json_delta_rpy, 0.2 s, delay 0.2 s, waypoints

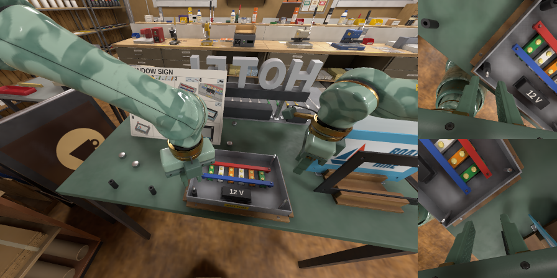R 418 -259 121, 1 0 -100, 85 -53 1, 39. L 377 46 109, 0 0 -100, 36 -93 0, 26. Base. Head 0 44. Camera 181 0 449, 72 0 -70, 0 -100 0

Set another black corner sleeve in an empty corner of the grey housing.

{"right": {"position": {"x": 0.0, "y": 0.2, "z": 0.0}}, "left": {"position": {"x": 0.0, "y": 0.1, "z": -0.2}, "rotation": {"roll": -0.2, "pitch": 0.3, "yaw": 0.0}}, "base": {"forward": 7.4, "left": 41.2, "turn_left": -5.2}}
